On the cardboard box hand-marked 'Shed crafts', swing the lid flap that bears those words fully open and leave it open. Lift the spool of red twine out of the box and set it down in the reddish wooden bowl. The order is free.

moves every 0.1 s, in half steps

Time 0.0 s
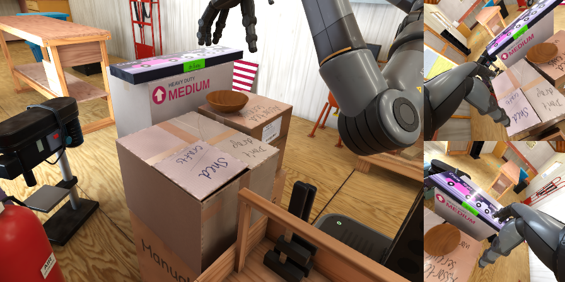C530 R538508515500600500427500568096t517487622i529606624m506607625r482607621e635486531 L511526409500600500573500431096t517513622i529394623m506393625r482393621e565545346

Lm500501500r500501500
L496508501500498503500t500495502i499506501m500506500r501506500e509500492
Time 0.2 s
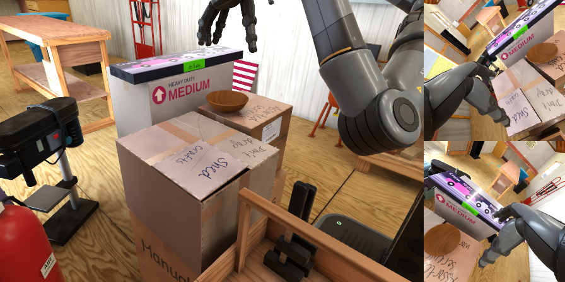C530 R538508515500600500427500568096t517487622i529606624m506607625r482607621e635486531 L510526409500600500573500432096t517513622i529394624m506394625r482394621e565545346

L485524505501494507500t500489502i499511501m500512500r501512500e523498481
L477544509503488513500i499511501m500512500r501512500e534512479
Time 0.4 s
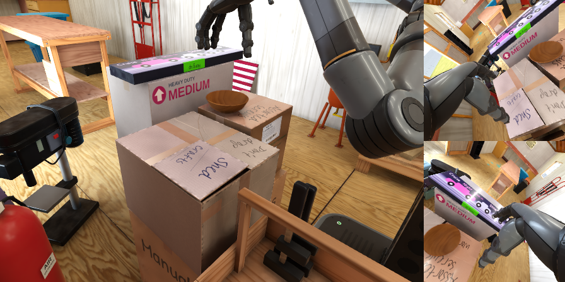C530 R538508515500600500427500568096t517487622i529606624m506607625r482607621e635486531 L508530410496600500575503434087t517505624i528403625m506402625r483402621e567545344

L468562512506482519500t500489500i499512500m500512500r501512500e541534486
L468574514507478523500t500490500i499512500m500512500r501512500e546542490
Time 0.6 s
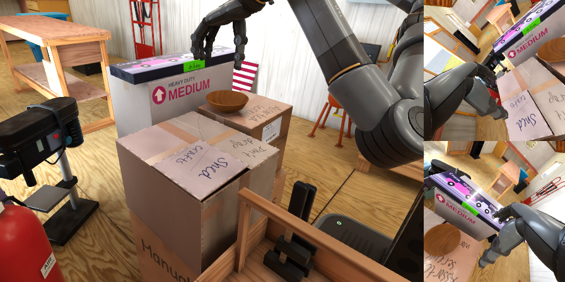C530 R538508515500600500427500568096t517487622i529606624m506607625r482607621e635486531 L504537412489599502579510440074t517499624i528410625m506409625r483409621e572548342

L470580515507476523500t500490500i499511500m500512500r501512500
L479580513506476526500t500489500i499511500m500512500r501512500
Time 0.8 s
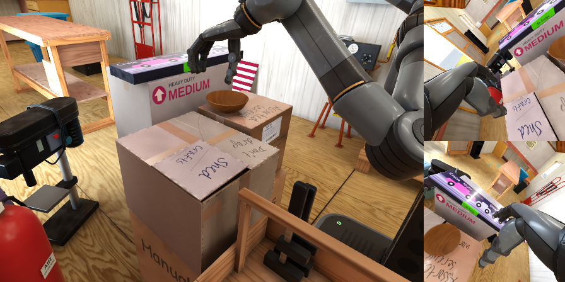C530 R538508515500600500427500568096t517487622i529606624m506607625r482607621e635486531 L500546413480598503583519448060t517493624i527417625m506416625r484417621e577553341

L486578512508476528500t500489500i499512500m500512500r501512500
L495576510508476528500t500490500i500505500m500505500r500505500
